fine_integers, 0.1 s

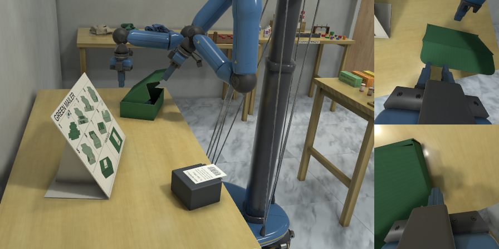R 586 -19 117, 0 0 -100, 100 -2 0, 0. L 367 41 196, 53 0 -85, 0 -100 0, 30. Base. Camera 128 1591 671, 8 -91 -41, -99 -11 6
58575,-1862,11738,22395,22006,-72,0,36702,4116,19600,-30177,-33,-8712,2963,0,0,0

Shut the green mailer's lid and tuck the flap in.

58627,1686,8807,22438,21980,29,0,36715,4134,19556,-30188,-38,-8694,2968,-1,-16,-4
